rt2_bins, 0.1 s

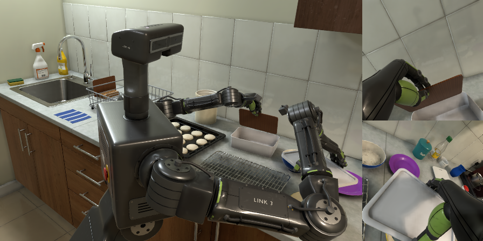R 557 -123 1073, 1 -1 -100, 100 -5 1, 96, tips 16 -26 115, 22 119 115, 4 120 118, -12 119 115, -28 112 97. L 648 328 1073, 54 7 -84, -66 -58 -48, 0, tips 15 -39 124, 24 -52 125, 6 -52 125, -10 -43 56, -22 -42 51. Base. Camera -145 -723 1575, 35 85 -40, 93 -36 3

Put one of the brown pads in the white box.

0 128 128 128 128 128 128 0 128 128 128 128 128 128 128 128 128 128 128 128 128 128 128 128 126 119 130 126 129 255 128 128 128 128 128 128 128 128 128 128 128 128 128 128 128 128 128 128
